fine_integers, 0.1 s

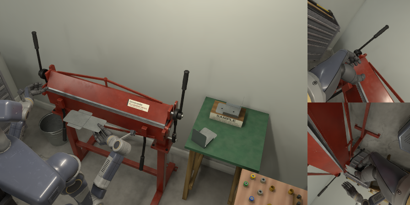R 473 -78 847, 38 89 25, 14 21 -97, 0, tips 16 40 124, 22 50 125, 6 51 125, -12 50 121, -27 48 109. L 527 313 949, 95 -23 -18, -24 -97 0, 38, tips 15 -21 125, 21 -73 126, 4 -74 126, -12 -74 122, -28 -76 109. Base. Camera -283 -730 1945, 66 29 -69, 41 -91 0
47319,-7783,84722,-13078,2348,-3830,0,1604,3991,12394,2171,5026,12537,575,5065,12472,-1230,5011,12116,-2665,4820,10876,52731,31294,94931,22874,-2775,19030,3792,1533,-2079,12479,2093,-7348,12589,358,-7394,12573,-1223,-7386,12180,-2755,-7608,10927,0,0,0

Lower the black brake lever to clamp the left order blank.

50988,-7840,83709,-12729,2544,-3587,0,1914,6910,10941,1885,3256,11625,519,4177,11993,-1194,4773,12014,-2713,4907,10953,54269,34337,97982,22905,-2434,19357,3979,1546,-1972,12496,2091,-7425,12586,362,-7471,12571,-1220,-7459,12175,-2755,-7680,10922,-3,37,1
